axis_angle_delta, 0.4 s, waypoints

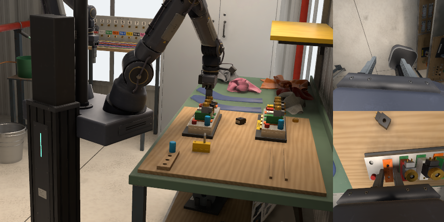R 344 -337 86, 0 0 -100, -90 -43 0, 25. L 336 359 168, 0 0 -100, 18 -98 0, 70. Base. Camera -1227 -1316 562, 77 58 -27, 61 -79 4

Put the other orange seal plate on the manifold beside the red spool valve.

right position: 0.0 0.0 -1.4; rotation: 0.76 0.29 -0.58 0.4; gripper: 2.1
left rotation: 0.97 -0.26 -0.01 0.4
base: 0.0 0.0 0.0
